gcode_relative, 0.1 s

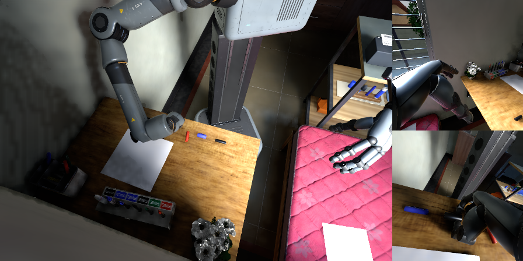R 208 -379 -2, -14 -22 -97, -67 74 -7, 5, tips 17 30 107, 25 60 108, 6 44 72, -13 40 64. L 522 46 265, -21 -60 -77, -83 52 -18, 96, tips 17 13 122, 29 -106 123, 6 -107 125, -18 -107 121. Base. Camera 686 -356 754, -50 10 -86, 21 98 -1

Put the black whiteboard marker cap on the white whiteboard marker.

T1 G91 G1 X0.2 Y-0.3 Z3.9 A0.0 B0.0 C0.0 S1.6
T1 M100 (middle) 0.0 0.0 -1.2
T1 M100 (ring) 0.0 0.0 -1.3
